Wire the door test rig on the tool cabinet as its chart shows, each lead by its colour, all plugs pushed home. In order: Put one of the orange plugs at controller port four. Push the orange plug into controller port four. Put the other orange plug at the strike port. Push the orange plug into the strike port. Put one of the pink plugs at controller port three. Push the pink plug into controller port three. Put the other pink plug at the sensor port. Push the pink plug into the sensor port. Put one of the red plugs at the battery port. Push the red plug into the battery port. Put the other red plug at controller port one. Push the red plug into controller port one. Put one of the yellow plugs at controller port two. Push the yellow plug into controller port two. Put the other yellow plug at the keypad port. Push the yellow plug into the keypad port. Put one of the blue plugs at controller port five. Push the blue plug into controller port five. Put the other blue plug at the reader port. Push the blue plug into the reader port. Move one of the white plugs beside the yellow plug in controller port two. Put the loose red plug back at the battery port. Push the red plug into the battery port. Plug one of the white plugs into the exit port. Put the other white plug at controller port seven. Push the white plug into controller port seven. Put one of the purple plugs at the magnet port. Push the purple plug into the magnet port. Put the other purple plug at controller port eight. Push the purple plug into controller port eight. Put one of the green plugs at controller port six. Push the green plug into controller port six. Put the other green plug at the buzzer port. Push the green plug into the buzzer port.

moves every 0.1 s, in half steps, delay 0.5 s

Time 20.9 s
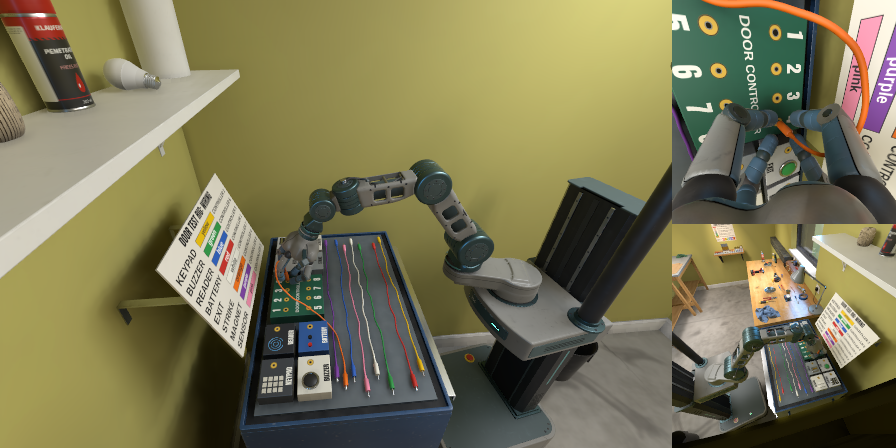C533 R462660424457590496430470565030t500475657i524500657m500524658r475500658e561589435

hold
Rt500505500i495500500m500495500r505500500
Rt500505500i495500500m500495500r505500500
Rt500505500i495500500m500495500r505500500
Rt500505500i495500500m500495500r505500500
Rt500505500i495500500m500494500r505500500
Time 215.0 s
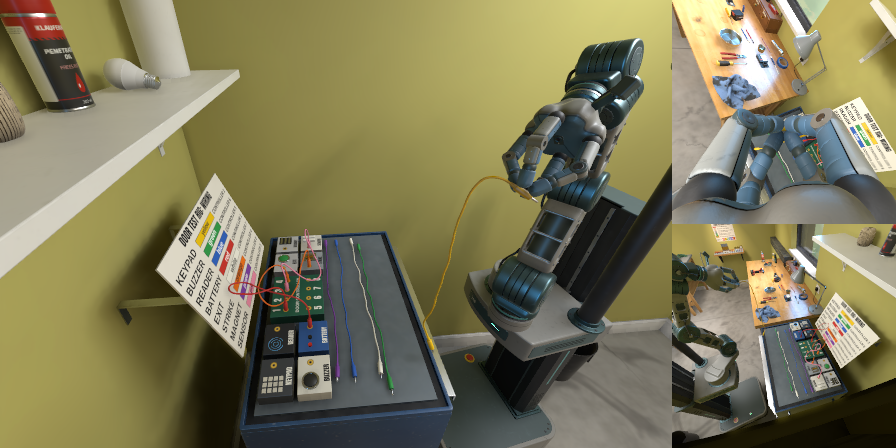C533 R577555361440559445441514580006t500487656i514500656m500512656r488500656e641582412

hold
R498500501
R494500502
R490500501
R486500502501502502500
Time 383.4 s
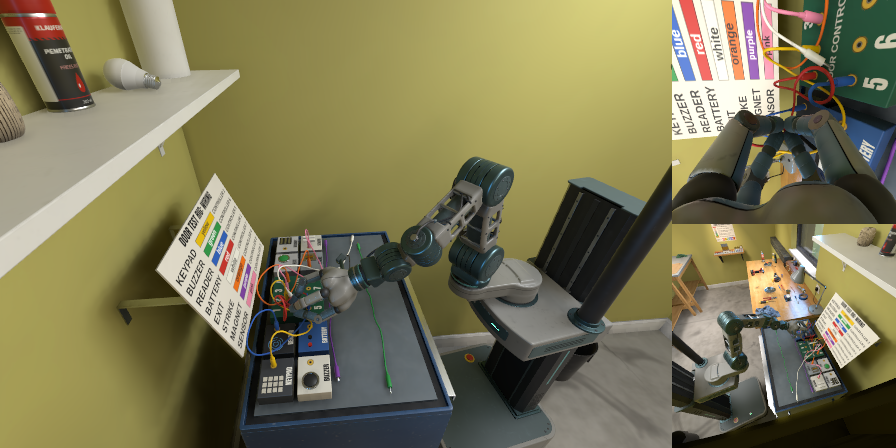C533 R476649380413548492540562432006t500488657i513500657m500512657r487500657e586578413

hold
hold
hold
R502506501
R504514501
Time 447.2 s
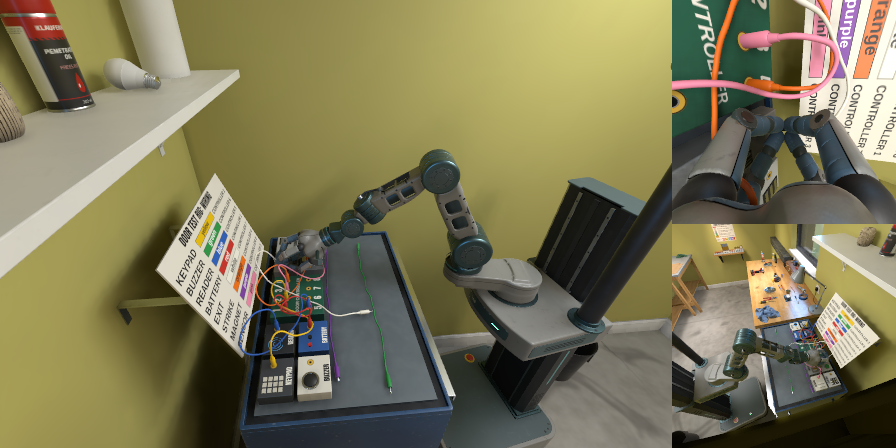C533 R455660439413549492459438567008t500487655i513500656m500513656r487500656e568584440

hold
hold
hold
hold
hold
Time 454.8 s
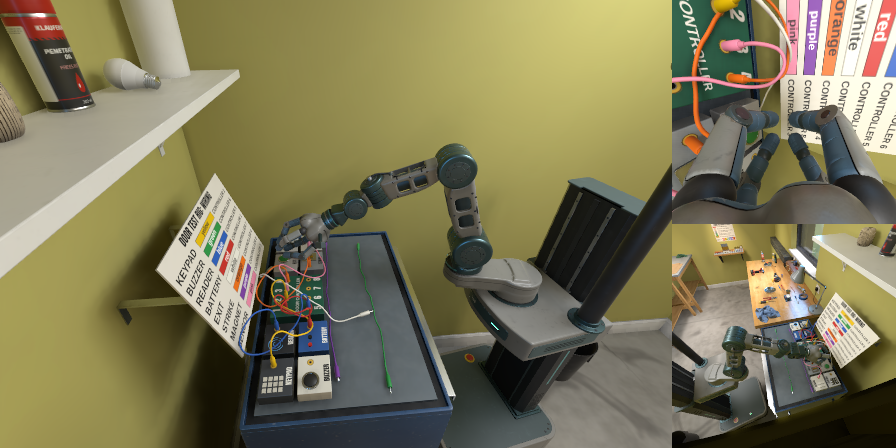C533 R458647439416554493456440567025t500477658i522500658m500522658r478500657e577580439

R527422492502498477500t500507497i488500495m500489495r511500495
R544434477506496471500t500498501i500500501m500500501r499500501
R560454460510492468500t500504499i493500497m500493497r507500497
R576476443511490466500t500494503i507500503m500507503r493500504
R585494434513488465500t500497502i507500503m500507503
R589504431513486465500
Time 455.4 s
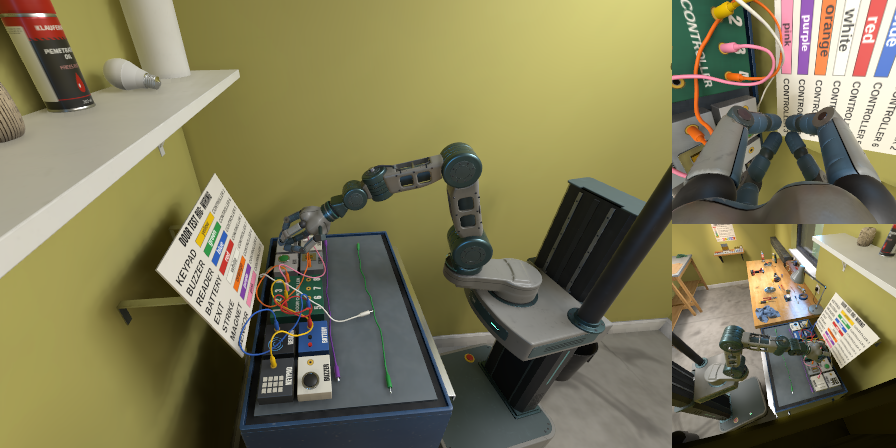C533 R460639439420560493452443566012t500483655i515500655m500514655r484500655e581579438

R589510431511486464500t500499501
R586524436509488464500
R583540439509488464500
R578554445507486465500
R575566448506486463500
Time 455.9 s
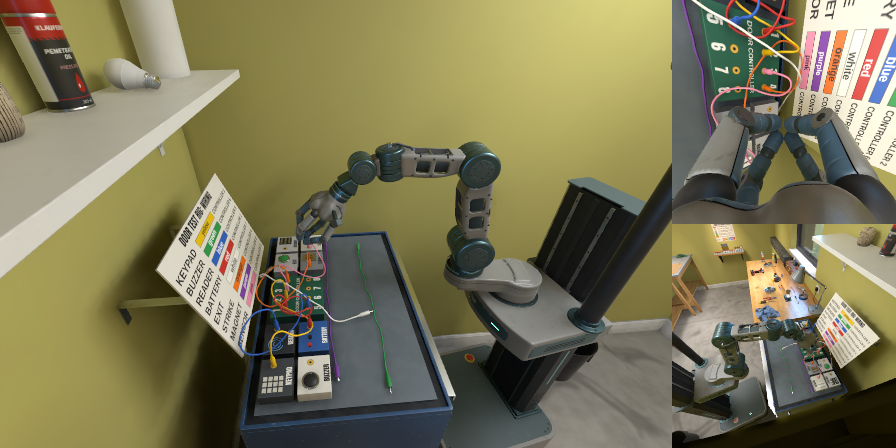C533 R478630429440580494433453558015t500481657i516500656m500516656r484500656e589577433

R568574454506488461500
R561578458506490463500
R545574469505492467500
R529564479503496472500
R513546488501498483500
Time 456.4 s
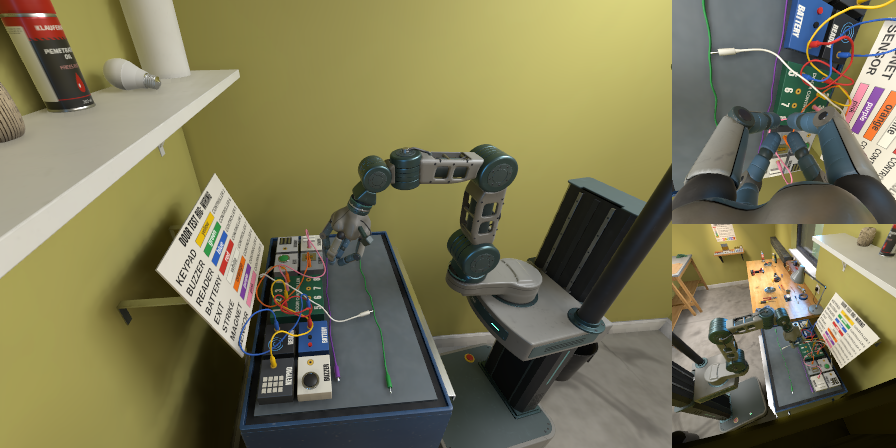C533 R501637413467594496415472545020t500480658i519500657m500519657r480500657e594576427

R505526496
R502510499499500498500
hold
hold
hold
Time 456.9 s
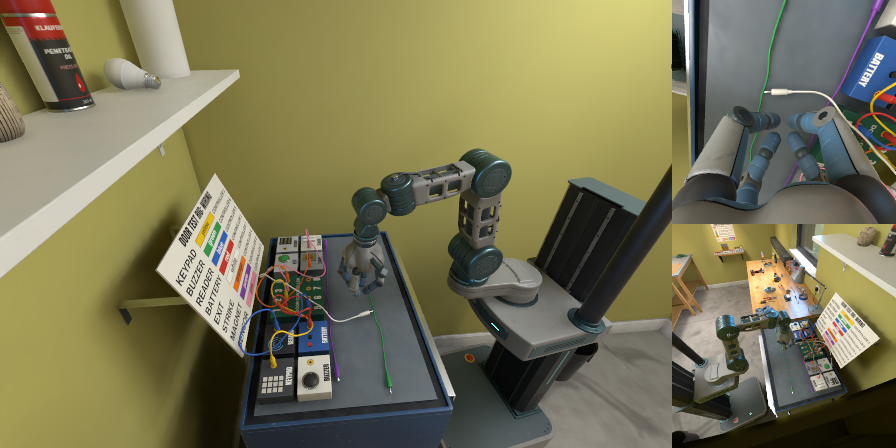C533 R516656404496600500407497537020t500480658i519500657m500519657r480500657e587577421

hold
R504510493t500498500i503500500m500503500r497500500
R507520481
R510530470500502500500t500498500r498500500
R512538468500504500500
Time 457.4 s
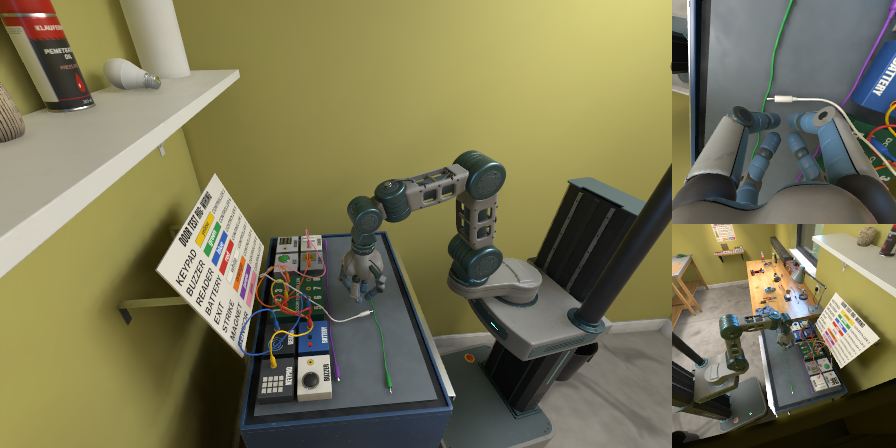C533 R516660403500600500407500537020t500480658i519500657m500519657r480500657e585578421

R510536476
R506526490
R503518497500500500500
R501512498
R499506498
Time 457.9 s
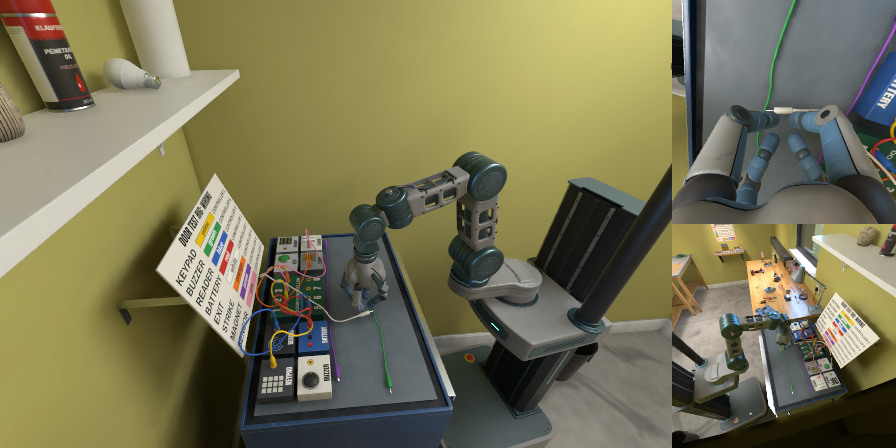C533 R518665399500600500407500538024t500478658i522500657m500522657r478500657e584578419

hold
hold
R501500502t500505500i495500500m500495500r505500500
R499502502
Rt500505500i495500500m500495500r505500500
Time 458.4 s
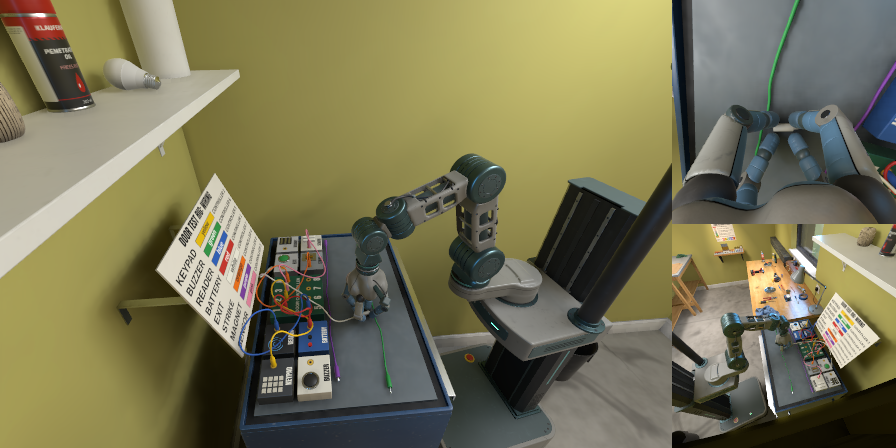C533 R519671397500600500408500539025t500478658i522500657m500522657r478500657e583578417

Rt500506500i495500500m500495500r505500500
Rt500501500i498500500m500495500r505500500
Rt500506497i491500496m500491496r509500496
Rt500516489i475500484m500475484r525500484
Rt500525483i463500472m500464472r536500472
Rt500518489i473500481m500474481r527500481
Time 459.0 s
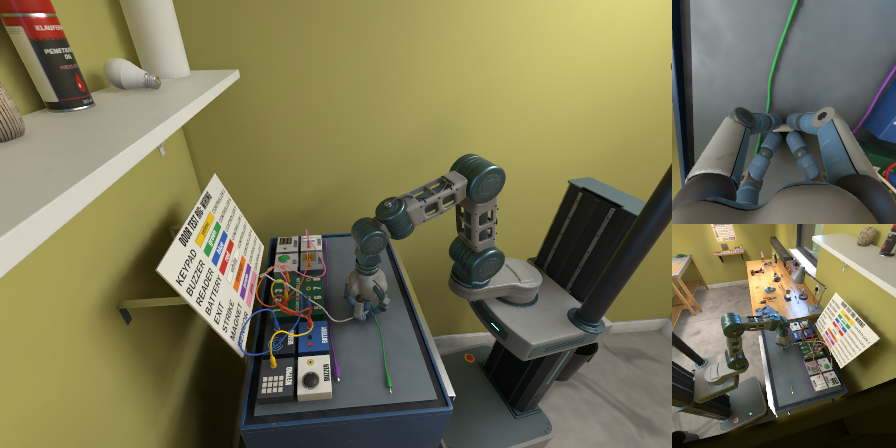C533 R519671397500600500408500539016t500483658i518500658m500518657r482500658e583579417

R500500500t500518489i472500480m500473480r527500480
Ri471500479m500472479r528500479
R500498500t500519488m500471479r529500479
R500496500t500520487i470500477m500470477r530500477
R500494500i469500477m500469477r531500477
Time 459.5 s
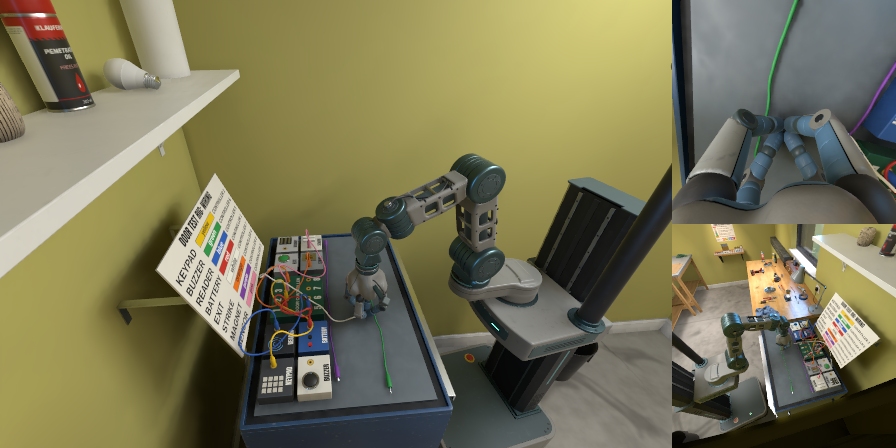C533 R519671397500600500408500539006t500487655i513500656m500512656r488500656e583579417

Rt500521486i468500475m500468475r532500475
hold
Rt500522485i466500474m500467474r533500474
Rt500523484i465500472m500466472r534500472
hold
R500496500
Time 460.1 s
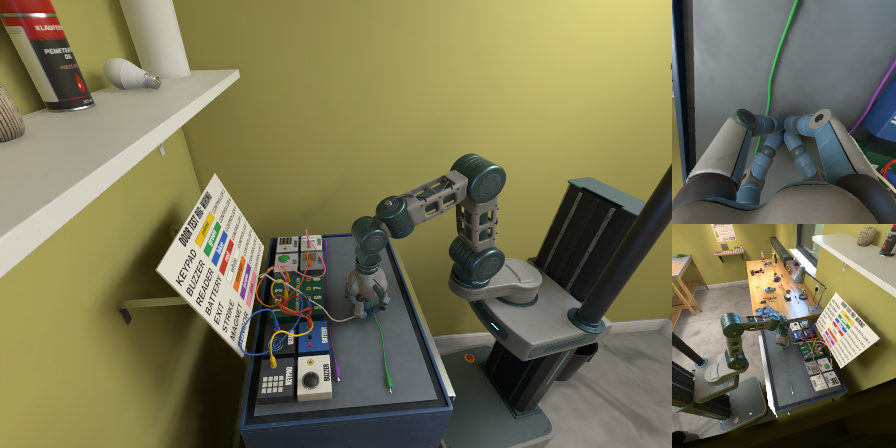C533 R519670397500600500408500539006t500487656i513500656m500512656r488500656e583578417

R501492502
R499478502499502504500
R494460508499504511500
R487438514498508523500
R481418522496512537500
R474406524493514543500
R466404526494514545500t500525483i463500470m500464470r536500470
R456406523494512545500
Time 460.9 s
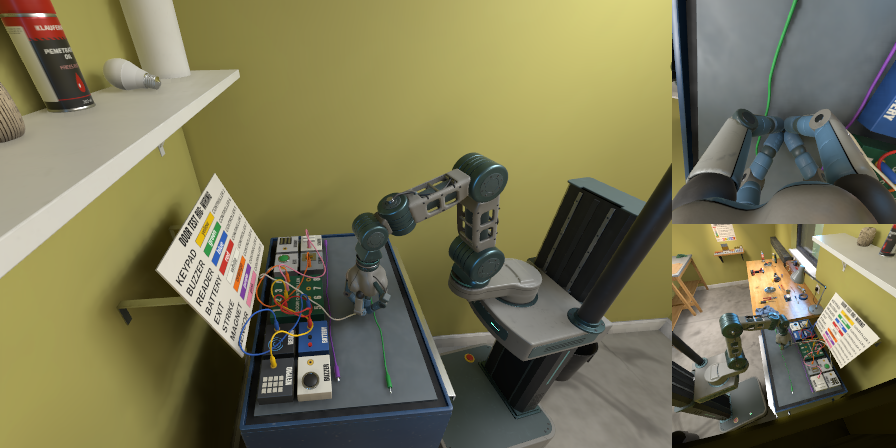C533 R519667397498600500408498539006t500487655i513500656m500512656r488500656e584578418

R451408518493510543500
R447408517491508542500e530504519
R445410518491508542500e524504518
R445410518493506541500
R446410515493506541500
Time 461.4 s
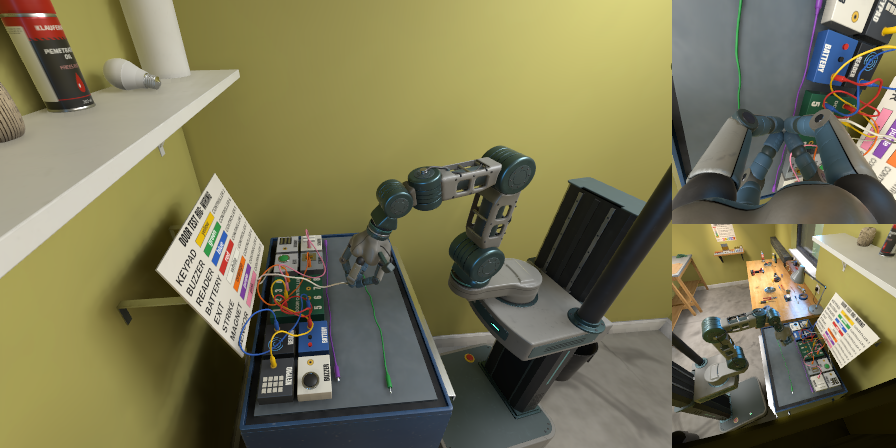C533 R511644403463593496419470550006t500487655i513500656m500512656r488500656e602576423

R446414515492506540500
R448418515491504536500
R451424510492502531500
R456430506495502526500
R458432506496502524500
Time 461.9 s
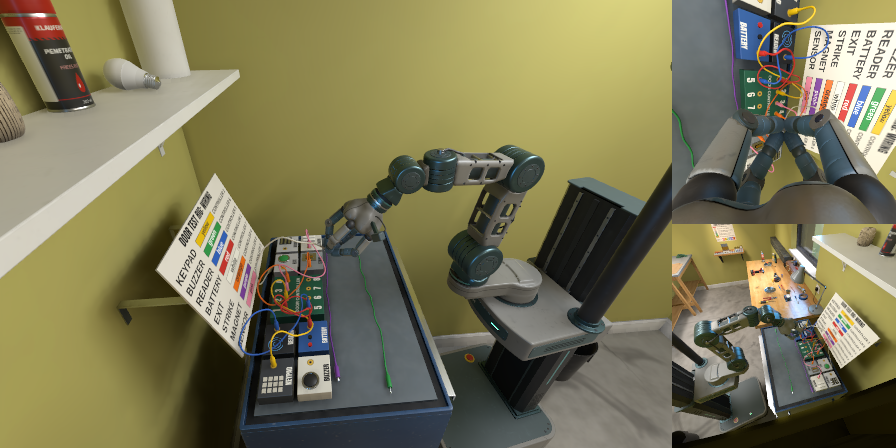C533 R495619407431572493438447558006t500487655i513500656m500512656r488500656e610577427

R460432505496502524500
R460434505496502522500
R459434503496502522500
R459436503496500522500
R462438504495500520500
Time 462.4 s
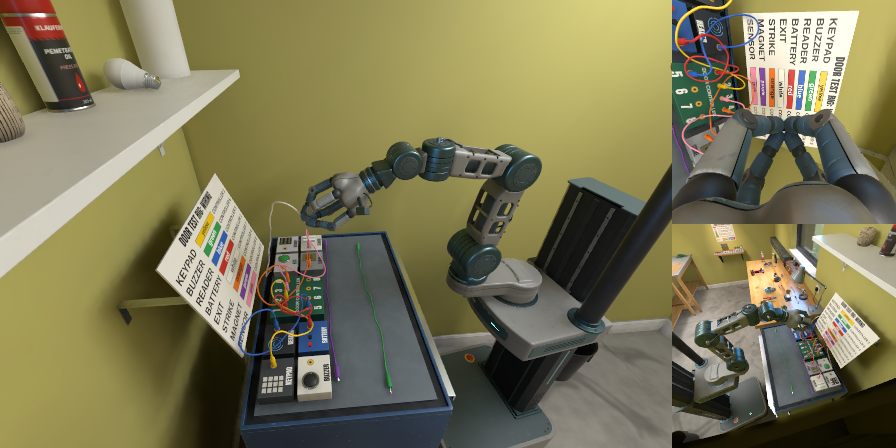C533 R482598410414550492457436564006t500487655i513500656m500512656r488500656e608577428

R468448505497500518500
R478462502497500513500
R488478501498500509500
hold
hold
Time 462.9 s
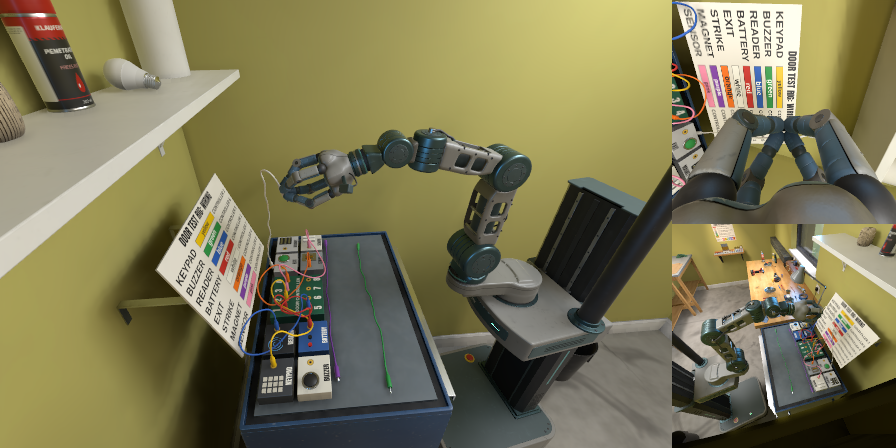C533 R471580410406532491470432567006t500487655i513500656m500512656r488500656e602576427

hold
hold
hold
hold
hold
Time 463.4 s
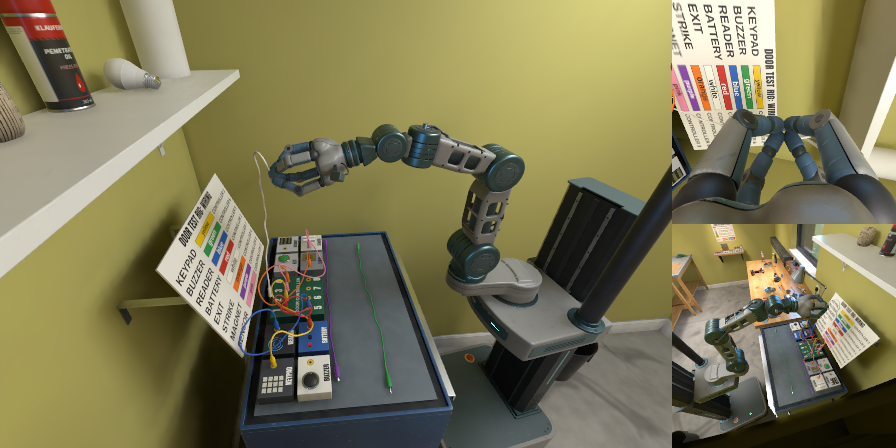C533 R466573411403525491476431569006t500487655i513500656m500512656r488500656e598576427

hold
hold
hold
hold
hold
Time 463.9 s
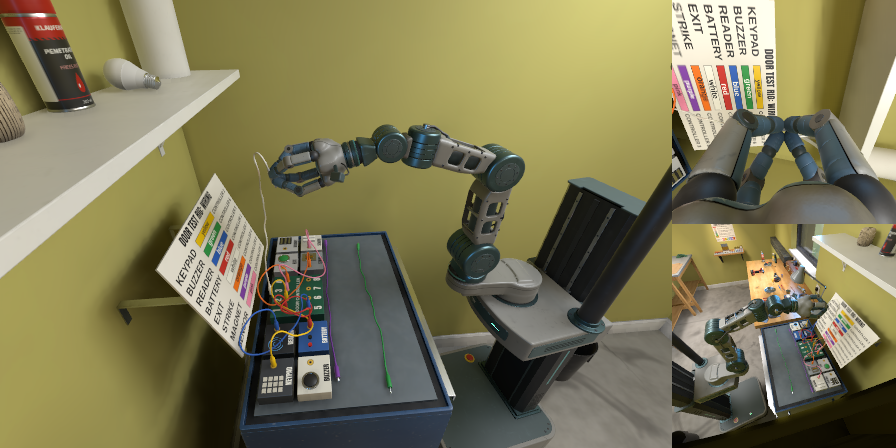C533 R466573411403524491476431569006t500487655i513500656m500512656r488500656e598576427

hold
hold
hold
hold
hold
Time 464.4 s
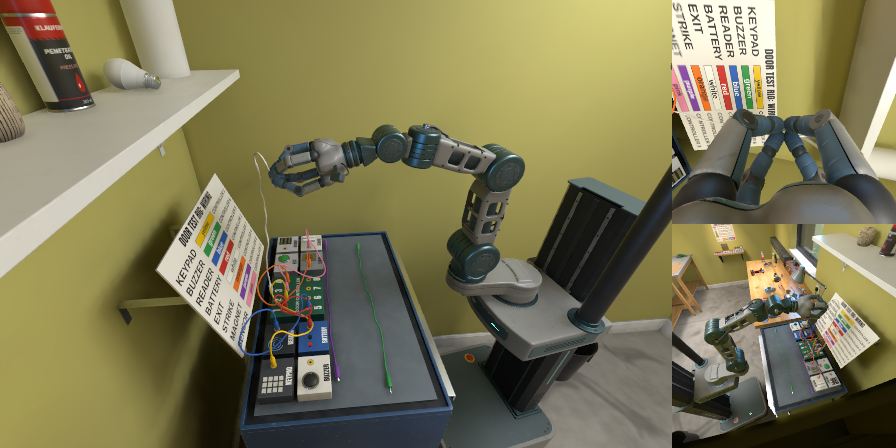C533 R466573411403524491476431569006t500487655i513500656m500512656r488500656e598576427

hold
hold
hold
hold
hold
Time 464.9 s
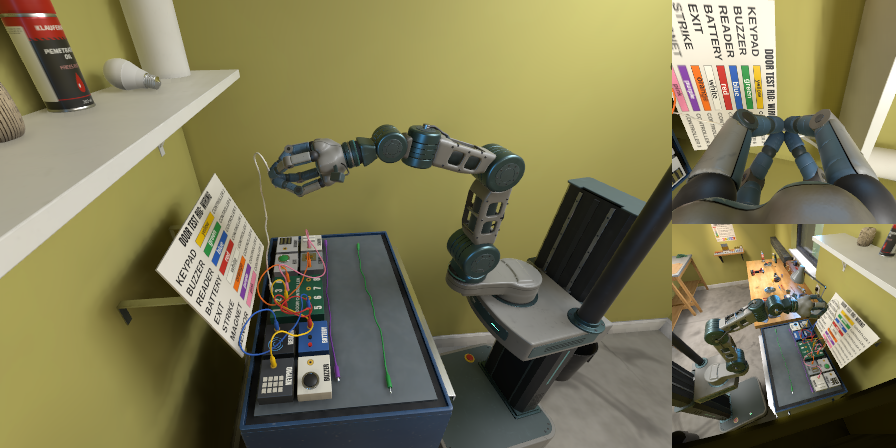C533 R466573411403524491476431569006t500487655i513500656m500512656r488500656e598576427

hold
hold
hold
hold
hold
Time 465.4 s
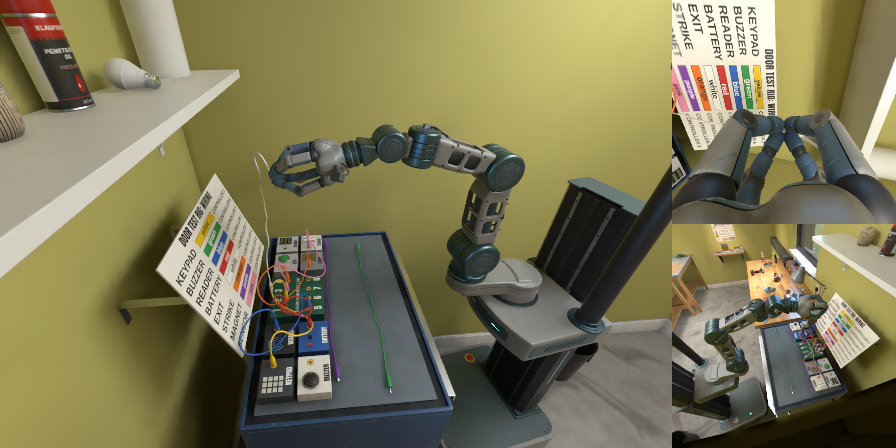C533 R466573411403524491476431569006t500487655i513500656m500512656r488500656e598576427

hold
R498494501
R498486501499500502500
R500478500499500504500
R500470500500500506500
R498460501500500506500
R498452501500500508500
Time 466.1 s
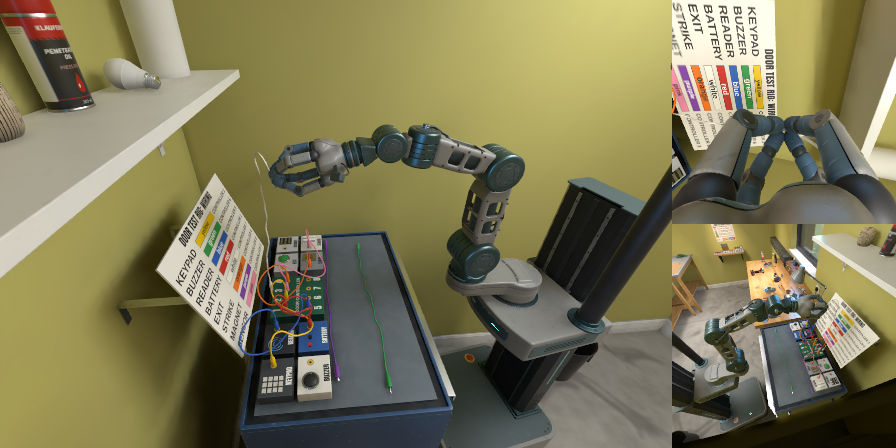C533 R466573411403524491476431569006t500487655i513500656m500512656r488500656e598576427

R499442502499500511500
R499436502499500511500
R499438502499500511500
R503440503501500510500
R512444505500500508500
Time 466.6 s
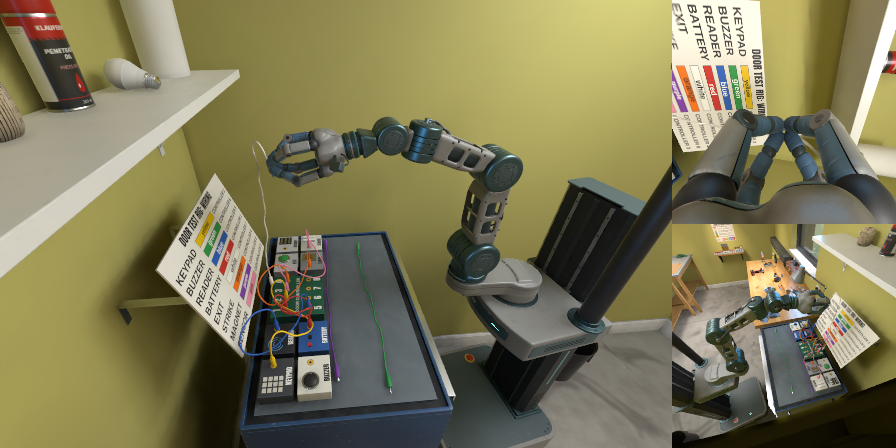C533 R466565411403520490479431569006t500487655i513500656m500512656r488500656e597576427

R521450509500500506500
R532460516499500504500
R541468520
R550478523
R558488527499502498500
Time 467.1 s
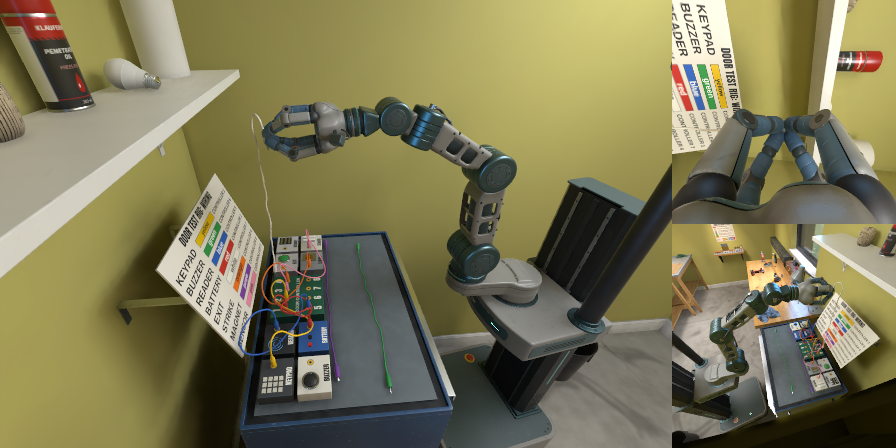C533 R466549412401512490485430569006t500487655i513500656m500512656r488500656e593576427

R562494535500502494500
R563500538500502492500
R560506543500502492500
R561510547500504492500
R559512548502504491500
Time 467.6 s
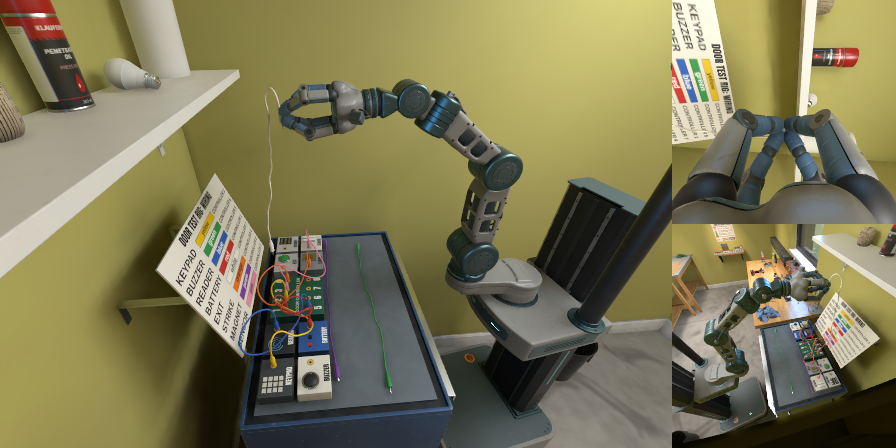C533 R476540417401509491487430570006t500487655i513500656m500512656r488500656e598576429

R558514550501504489500
R554516551499504490500
R548520553500506492500
R540522553502506491500
R532526555502506491500
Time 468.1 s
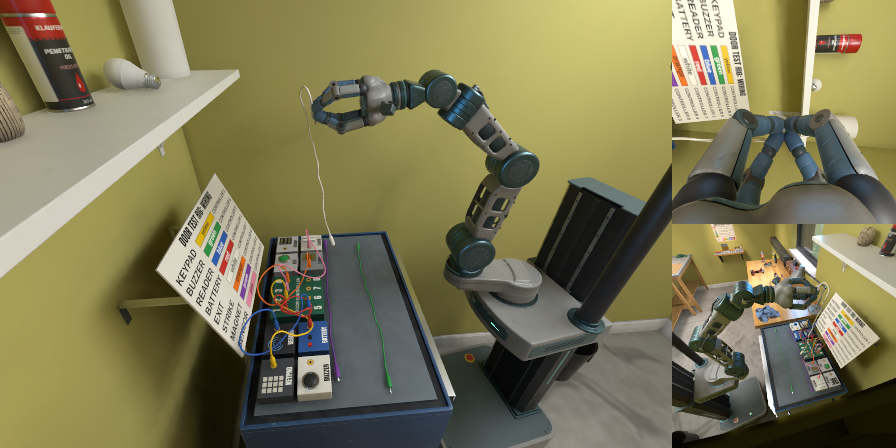C533 R493541428401515493484430570006t500487655i513500656m500512656r488500656e611577434

R524528558500506494500
R516530558501508496500
R512534557501508496500
R506536557500508494500
R506532557501506496500
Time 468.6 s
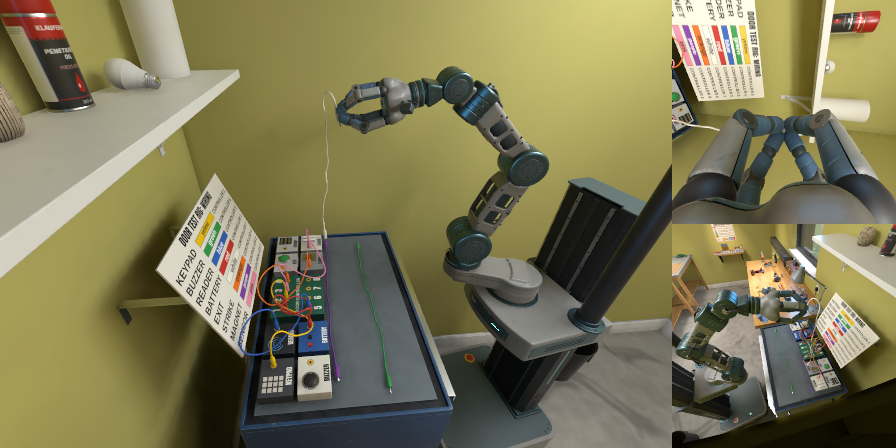C533 R505547442403523498482431570006t500487655i513500656m500512656r488500656e622579441

R505530548501506496500
R504524538501506498500
R502520531
R503514524501504498500
R503508518
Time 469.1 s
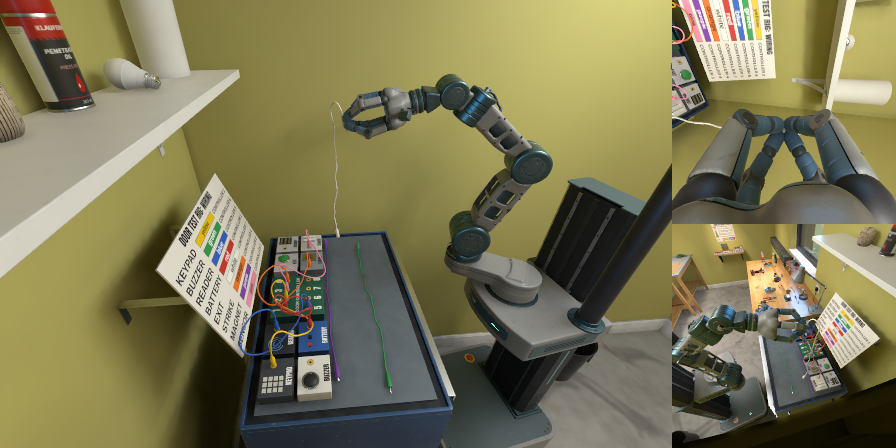C533 R509555458404527505484431571006t500487655i513500656m500512656r488500656e628581446

hold
hold
R500500500
hold
hold
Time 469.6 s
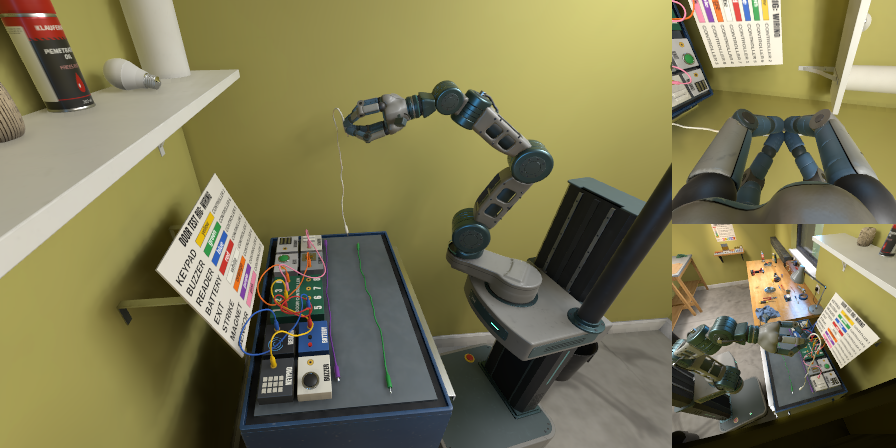C533 R510561467405529509486431571006t500487655i513500656m500512656r488500656e630581448

hold
hold
hold
hold
hold
